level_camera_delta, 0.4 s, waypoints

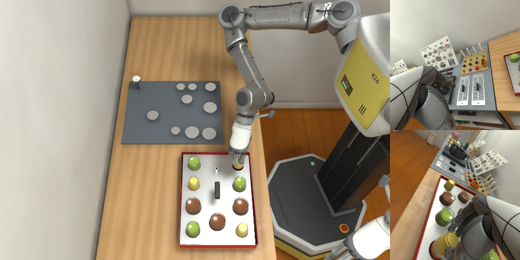R 164 1160 653, 0 100 0, -31 0 -95, 26, tips 15 27 134, 26 69 136, 7 70 135, -11 47 60. L 377 906 244, 0 100 0, 85 0 52, 104, tips 9 10 133, 25 -112 135, 6 -113 135, -11 -113 131. Base. Camera 1268, 0 83 55, 100 0 0

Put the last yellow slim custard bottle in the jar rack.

R500525501500500500485t500522494i498488496m500490496r500500500 L500500500 B500500500
